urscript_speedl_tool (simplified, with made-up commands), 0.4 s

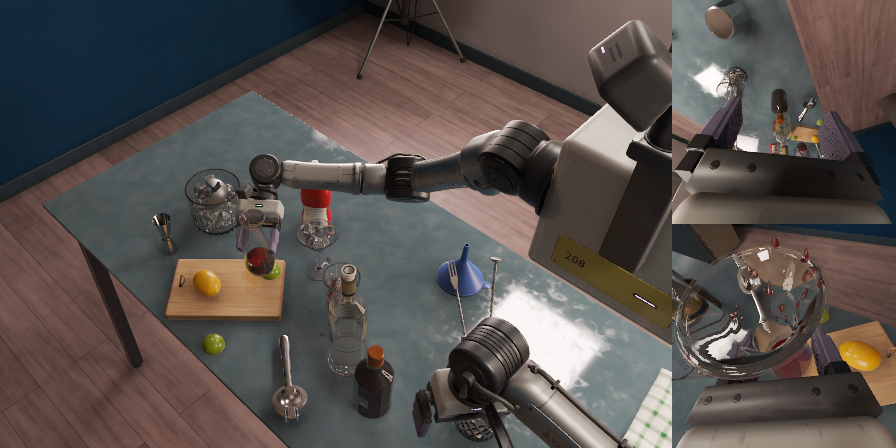R -180 1080 976, -10 48 -87, -99 3 13, 61. L 167 846 441, -9 99 7, -98 -8 -16, 94. Base. Camera 1277, 0 72 70, 100 0 0

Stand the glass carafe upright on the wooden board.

right: speedl(in_tool([-0.129, 0.073, 0.070, 0.04, 0.04, -0.07]), a=5)
right: rq_move(115)
left: speedl(in_tool([0.000, 0.000, 0.000, 0.00, 0.00, 0.00]), a=5)
left: rq_move(0)
set_base([0.000, 0.000, 0.000])
